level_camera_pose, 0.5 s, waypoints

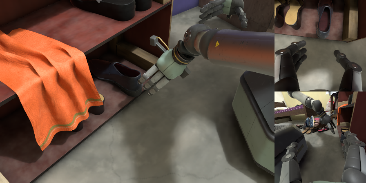R 300 513 883, -47 7 -88, -88 4 47, 126, tips 0 -75 145, 23 74 147, 0 74 147, -23 74 147. L 58 598 670, -41 85 33, 63 0 78, 78, tips 0 48 145, 23 -47 146, 0 -47 147, -23 -47 147. Camera 750, 0 70 71, 100 0 0
R575628471453507412412504547126t500500500i500500500m500500500r500500500 L515650417459585533563500578078t500500500i500500500m500500500r500500500

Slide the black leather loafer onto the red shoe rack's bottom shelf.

L520646413459585533563500578078t500501500m500499500
